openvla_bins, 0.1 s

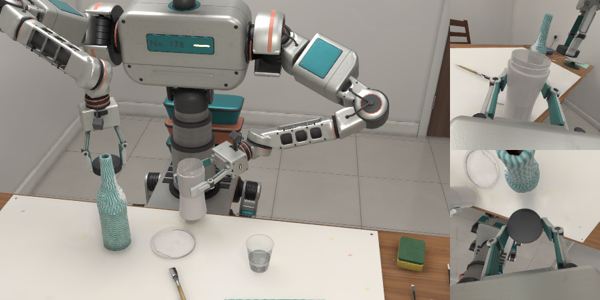R -329 32 1534, 1 85 52, -92 21 -32, 79. L -104 93 1547, -79 44 -42, -60 -42 69, 70. Camera 1030, -1 -85 -52

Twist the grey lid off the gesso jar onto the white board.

117 140 135 128 131 130 123 147 129 122 128 123 125 107
